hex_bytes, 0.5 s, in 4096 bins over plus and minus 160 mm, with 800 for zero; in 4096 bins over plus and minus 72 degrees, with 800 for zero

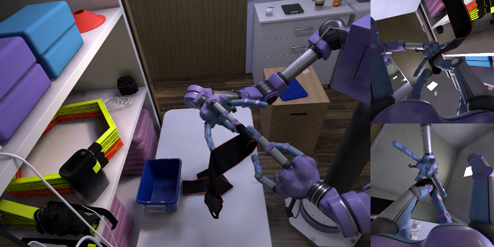R 90 605 577, 53 -10 -84, -28 -96 -6, 0, tips 0 -11 182, 116 0 177, 1 7 182, -115 0 177. L 142 625 475, -54 14 83, -76 33 -56, 21, tips 0 20 179, 146 0 158, 0 -20 179, -146 0 158. Camera 1140, -10 69 71, 99 15 0

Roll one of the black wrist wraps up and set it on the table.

8008008007F58037F5FFF800800800800800800800800800800800800800800800800800800E5C800800800800800800800800800800800800
